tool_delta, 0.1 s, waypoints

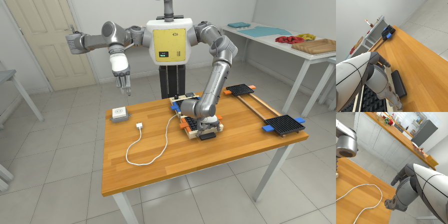R -192 346 628, 0 100 -1, 23 -1 -97, 29, tips 13 19 134, 17 82 135, 7 47 80, -11 43 71. L 181 627 624, -2 99 15, -95 3 -31, 73, tips 9 10 133, 16 -112 134, 6 -47 80, -11 -44 71. Base. Camera 1475, -3 61 79, 100 6 0

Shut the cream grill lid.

R500499500501501500501t500500500i500500500m500500500r500501500 L503500524499502501493t501493501i500505501m501500501r500500499 B500500500
